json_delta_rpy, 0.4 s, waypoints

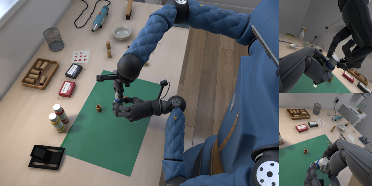R 576 -13 158, 3 24 -97, 41 -89 -21, 22, tips 13 25 124, 25 64 124, 6 65 125, -14 43 57. L 573 2 109, 88 -31 -36, -41 -88 -23, 28, tips 18 -23 123, 25 -67 125, 6 -68 125, -14 -43 56. Camera 369 458 863, 15 -56 -81, -97 -25 -1

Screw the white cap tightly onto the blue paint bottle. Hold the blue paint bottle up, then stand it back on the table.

{"right": {"position": {"x": -0.7, "y": -1.0, "z": 2.0}, "rotation": {"roll": 0.0, "pitch": 0.1, "yaw": 1.1}, "grip": 0.35, "thumb": {"thumb_x": 0.9, "thumb_y": -6.9, "thumb_z": -1.1}, "index": {"index_x": 1.2, "index_y": 10.0, "index_z": 0.1}, "middle": {"middle_x": 0.0, "middle_y": 8.3, "middle_z": -0.1}, "ring": {"ring_x": 0.0, "ring_y": -1.0, "ring_z": 3.0}}, "left": {"position": {"x": 0.7, "y": 0.0, "z": 0.8}, "rotation": {"roll": -0.4, "pitch": 0.0, "yaw": -0.2}, "grip": 0.13, "thumb": {"thumb_x": 4.9, "thumb_y": -28.4, "thumb_z": -9.2}, "index": {"index_x": -1.0, "index_y": 16.3, "index_z": -5.2}, "middle": {"middle_x": 0.0, "middle_y": 15.5, "middle_z": -6.8}, "ring": {"ring_x": 0.0, "ring_y": 0.0, "ring_z": -0.1}}}
